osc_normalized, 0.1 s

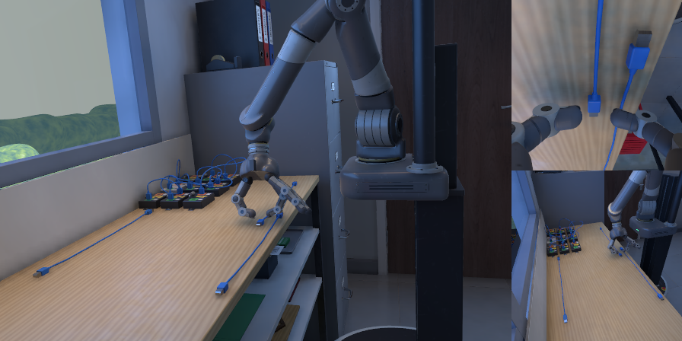R 369 255 24, -7 34 -94, -100 -3 6, 31, tips 0 -28 158, 30 125 157, 0 25 160, -30 124 157. Base. Camera -11 1330 378, 33 -92 -19, -94 -32 -9

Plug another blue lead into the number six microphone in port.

[0.005, 0.003, -0.041, 0.000, 0.001, -0.011, 0.69, 0.000, 0.000, 0.000, 0.000, 0.000, 0.000, 0.000, -0.009, 0.000, 0.000, 0.000, 0.000, 0.000, 0.000, 0.000]
